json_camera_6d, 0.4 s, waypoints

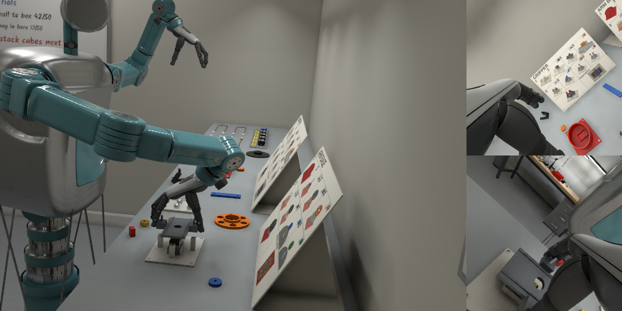R -140 174 1162, -11 97 24, -99 -13 8, 96, tips 14 -13 122, 22 104 124, 4 103 125. L -169 -345 1739, -7 97 24, -99 -10 9, 96, tips 15 12 123, 21 -106 124, 4 -106 125. Base. Camera 533, 7 -97 -24
{"right": {"position": [-0.140, 0.174, 1.162], "rotation": [-0.106, 0.224, -0.969, -0.988, -0.132, 0.077], "gripper": 0.096, "thumb": [0.014, -0.013, 0.122], "index": [0.022, 0.104, 0.124], "middle": [0.004, 0.103, 0.125]}, "left": {"position": [-0.169, -0.345, 1.739], "rotation": [-0.112, 0.235, -0.966, -0.991, -0.096, 0.092], "gripper": 0.096, "thumb": [0.015, 0.012, 0.123], "index": [0.021, -0.106, 0.124], "middle": [0.004, -0.106, 0.125]}, "base": [0.000, 0.000, 0.000]}

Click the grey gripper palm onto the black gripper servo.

{"right": {"position": [-0.140, 0.177, 1.163], "rotation": [-0.114, 0.230, -0.967, -0.987, -0.140, 0.083], "gripper": 0.087, "thumb": [0.014, 0.004, 0.126], "index": [0.020, 0.093, 0.127], "middle": [0.005, 0.095, 0.126]}, "left": {"position": [-0.168, -0.344, 1.739], "rotation": [-0.113, 0.236, -0.965, -0.991, -0.094, 0.093], "gripper": 0.096, "thumb": [0.015, 0.012, 0.123], "index": [0.021, -0.106, 0.124], "middle": [0.004, -0.106, 0.125]}, "base": [0.000, 0.000, 0.000]}
